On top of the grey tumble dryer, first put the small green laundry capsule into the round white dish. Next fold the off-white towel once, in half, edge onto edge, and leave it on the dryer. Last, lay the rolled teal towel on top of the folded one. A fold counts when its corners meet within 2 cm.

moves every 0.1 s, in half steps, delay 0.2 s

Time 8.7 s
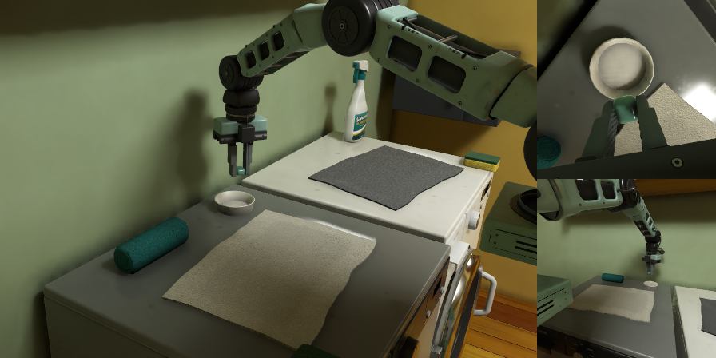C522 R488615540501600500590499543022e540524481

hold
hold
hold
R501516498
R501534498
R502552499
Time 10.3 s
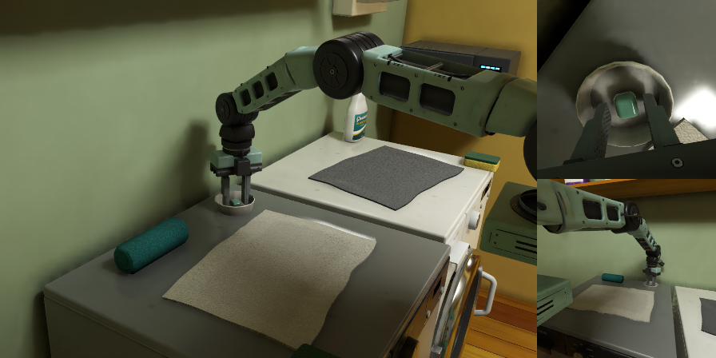C522 R487635542501600500590500543044e538540484

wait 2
R501478498
R502454494
R497428482
R492420462
R484438433501504498500
R478464404501506496500
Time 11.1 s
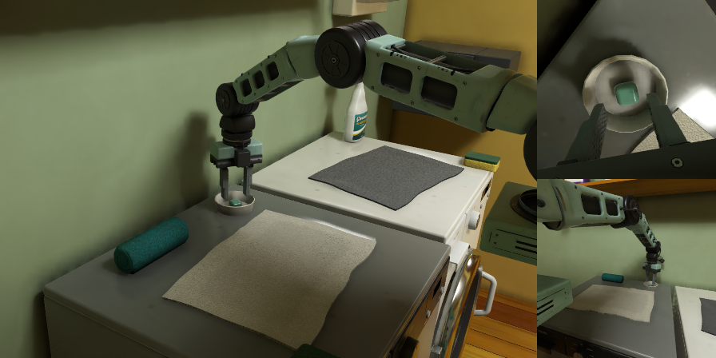C522 R487626540500600500590500543044e538529481

R474490390501504496500
R474496388503504497500
R475500386501504496500
R475498386501504496500
R475500386501504496500
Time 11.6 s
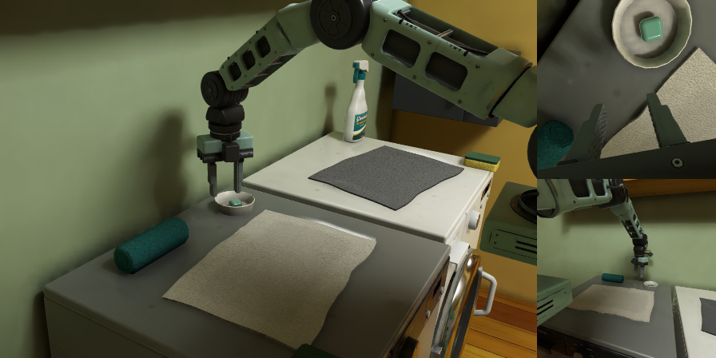C522 R481620517503600502592497540044e532514465

R475498386501504496500
R473500386501504496500
R473498388501506496500
R474500388502506494500
R474500388
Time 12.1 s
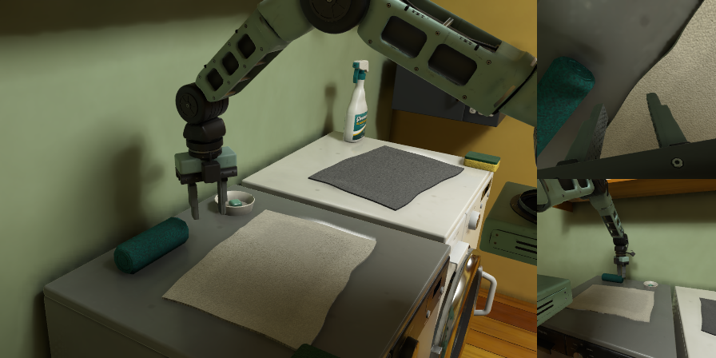C522 R475620489506600502593493536044e526508448

R474500388501504496500
R474500388501504496500
R475500393501504496500
R479500402501504496500
R484498427
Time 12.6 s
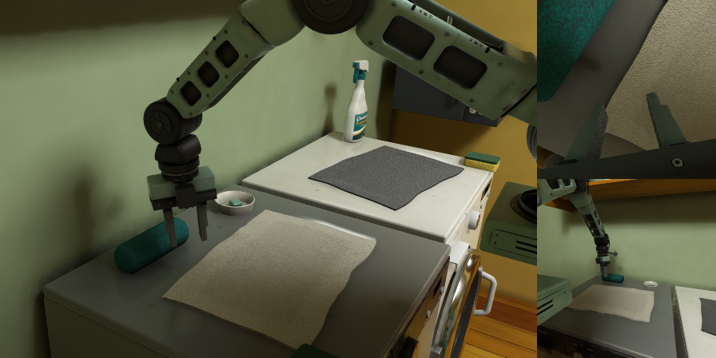C522 R468621461510599503594489532044e522508431

R488498449
R497498476
R501498490500500500500
hold
hold
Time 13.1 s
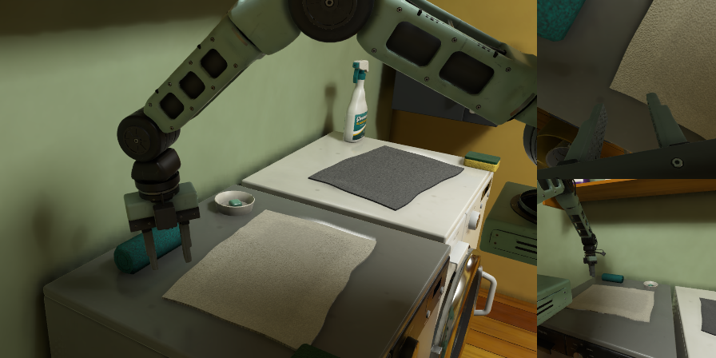C522 R465621448512599504594488531044e521508424

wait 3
R502498501
hold
hold
R502498499
hold
hold
R502516501500496500500
R502534501500492500500
R501552502500486500500
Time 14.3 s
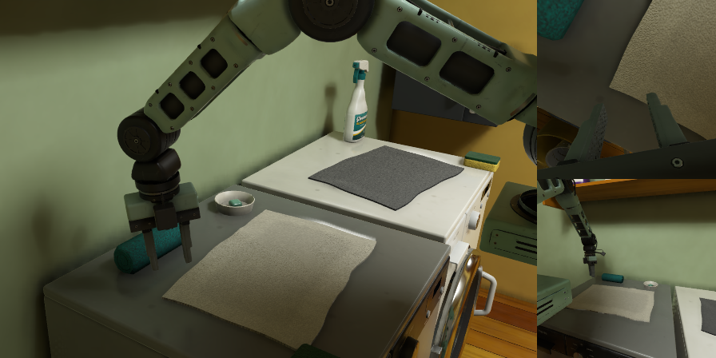C522 R465621448512599504594488531044e521509424

R499556502500484500500
R501552502500488500500
R502540501
R502530499
R501526498
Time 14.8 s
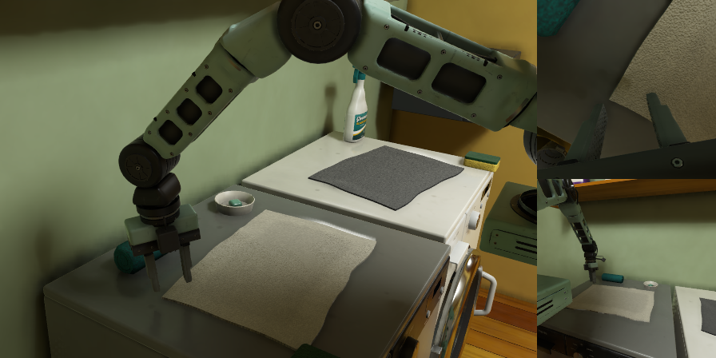C522 R465634449512599505591487540044e517517426

R501518498
hold
R502504499500500500493
hold
hold
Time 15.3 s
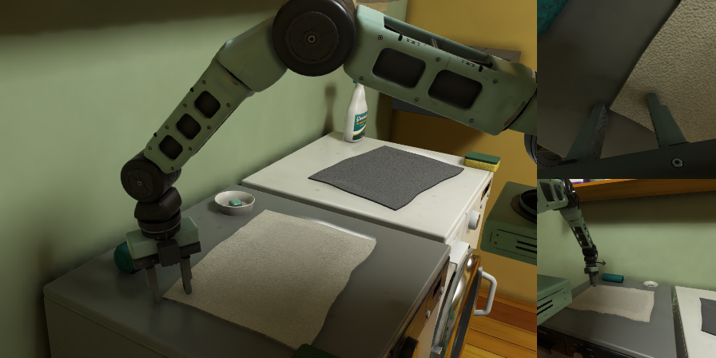C522 R465637449511599505591488540044e516519426

hold
R502504501502500499493
hold
R502504501500500500500
hold
